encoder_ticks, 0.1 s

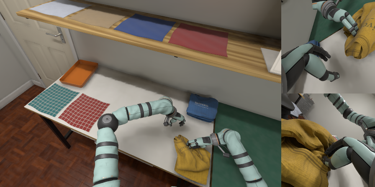R joints 70 35 -36 76 142 -96 -38, 540 -27 854, -13 37 -92, -31 87 39, 6, tips 14 36 99, 18 50 102, 4 59 103. L joints 98 57 -73 87 120 -63 2, 615 93 903, 0 0 -100, -47 89 0, 46, tips 12 -10 104, 18 -68 105, 3 -68 105. Torso joints 142. Base. Camera 119 157 1641, 64 22 -74, 37 -93 5
2847,2448,1637,2909,3663,952,1613,6,14,36,99,18,50,102,4,59,103,3159,2702,1220,3035,3415,1336,2075,46,12,-10,104,18,-68,105,3,-68,105,142,0,0,2048

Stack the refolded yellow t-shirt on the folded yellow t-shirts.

2868,2458,1616,2922,3637,948,1641,4,14,33,101,18,49,103,4,53,103,3159,2703,1220,3038,3413,1336,2076,46,13,-10,104,18,-69,105,3,-69,105,142,0,0,2048
